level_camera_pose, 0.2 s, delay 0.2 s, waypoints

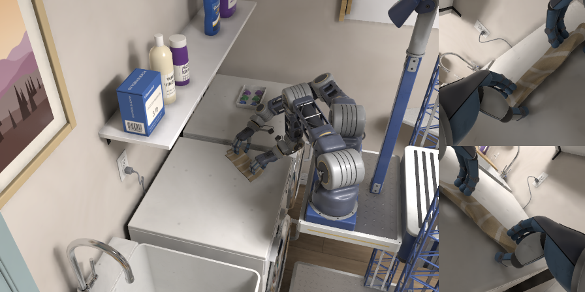R 86 1356 1593, -18 93 -32, -79 -33 -51, 39, tips 13 14 104, 17 65 105, 3 66 105, -11 65 102. L 150 1357 1471, -32 95 4, 88 29 38, 39, tips 13 -14 104, 17 -65 105, 3 -66 105, -11 -64 102. Camera 1377, -1 64 77, 100 1 0
R521839648482593468421467449039t500500500i500500500m500500500r500500500 L538839618468595504588529538039t500500500i500500500m500500500r500500500

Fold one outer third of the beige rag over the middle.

R520839647480593468421465449030t500504500i500496500m500495500r500496500 L537840617466594502587531537035t500499500i500502500m500502500r500504500
